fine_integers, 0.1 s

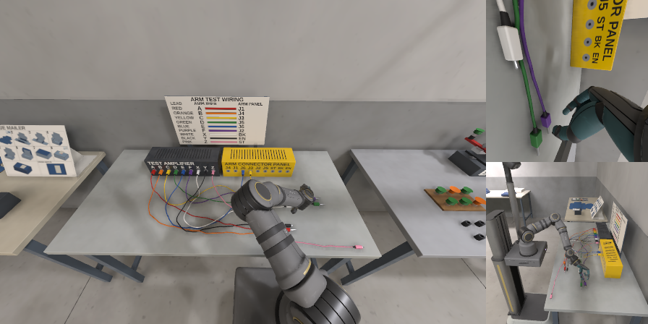R 523 -169 44, 10 -70 -71, 99 14 0, 15, tips 13 20 104, 13 58 105, 5 37 62. Base. Camera 21 161 760, 71 2 -70, 3 -100 0
52293,-16924,4423,16152,18640,-6699,1469,1310,2021,10427,1279,5815,10550,549,3685,6236,0,0,0

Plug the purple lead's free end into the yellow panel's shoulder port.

52723,-18131,1643,16142,18650,-6703,1443,1292,2024,10426,1280,5733,10475,546,3692,6254,5,0,0
